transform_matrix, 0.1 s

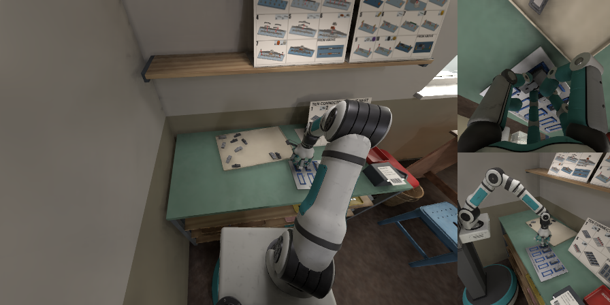R 568 -229 48, -5 -4 -100, -1 -100 4, 22, tips 0 -17 147, 25 -8 108, 11 15 150, -12 17 149, -25 -9 108. Base. Camera 20 186 794, 64 1 -77, 1 -100 0
matrix: 0.999 -0.006 -0.054 0.568 -0.008 -0.999 -0.040 -0.229 -0.054 0.041 -0.998 0.048; gripper: 0.022; thumb: 0.000 -0.017 0.147; index: 0.025 -0.008 0.108; middle: 0.011 0.015 0.150; ring: -0.012 0.017 0.149; little: -0.025 -0.009 0.108
base: 0.000 0.000 0.000

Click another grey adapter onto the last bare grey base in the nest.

matrix: 0.999 -0.006 -0.054 0.569 -0.008 -0.999 -0.040 -0.229 -0.053 0.041 -0.998 0.042; gripper: 0.007; thumb: 0.000 -0.012 0.144; middle: 0.009 0.010 0.148; ring: -0.012 0.015 0.148; little: -0.026 -0.008 0.109
